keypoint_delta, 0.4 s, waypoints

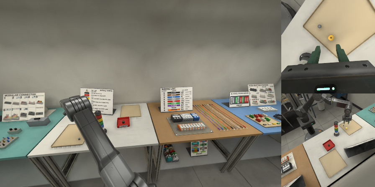R -529 602 634, -5 100 -8, -83 0 56, 44. Camera 1528, 0 44 90, 100 0 0

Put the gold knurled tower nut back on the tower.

R478577489517501528509501513
